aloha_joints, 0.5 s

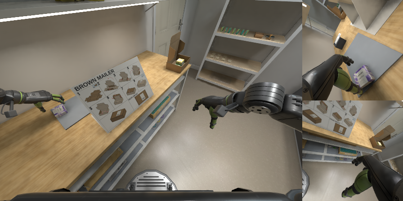R joints 60 77 -51 141 72 -77 42, 352 -237 1035, -8 -3 -100, 94 34 -8, 91, tips 15 -6 124, 24 100 126, 6 99 125, -10 40 66, -21 40 59. L joints 92 79 -109 60 135 -51 -88, 486 595 946, 21 20 -96, -70 72 0, 85, tips 15 2 126, 24 -98 126, 6 -98 126, -10 -40 65, -21 -39 59. Torso joints 456. Base. Head 0 48. Camera 101 1 1423, 67 0 -74, 0 -100 0
[1.599, 1.371, -1.899, 1.046, 2.363, -0.882, -1.544, 0.88, 0.015, 0.002, 0.126, 0.024, -0.098, 0.126, 0.006, -0.098, 0.126, -0.010, -0.040, 0.065, -0.021, -0.039, 0.059, 1.048, 1.348, -0.895, 2.463, 1.248, -1.341, 0.741, 0.95, 0.015, -0.006, 0.124, 0.024, 0.100, 0.126, 0.006, 0.099, 0.125, -0.010, 0.040, 0.066, -0.021, 0.040, 0.059, 0.456, 0.000, 0.000, 0.000, -0.002, 0.837]

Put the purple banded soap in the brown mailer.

[1.394, 1.313, -1.862, 0.970, 2.539, -0.790, -1.711, 0.81, 0.015, 0.001, 0.126, 0.023, -0.097, 0.126, 0.006, -0.094, 0.126, -0.010, -0.040, 0.065, -0.021, -0.039, 0.059, 1.048, 1.348, -0.894, 2.464, 1.248, -1.341, 0.742, 0.94, 0.015, -0.006, 0.124, 0.023, 0.099, 0.125, 0.006, 0.100, 0.125, -0.010, 0.040, 0.066, -0.021, 0.040, 0.059, 0.456, 0.000, 0.000, 0.000, -0.002, 0.836]
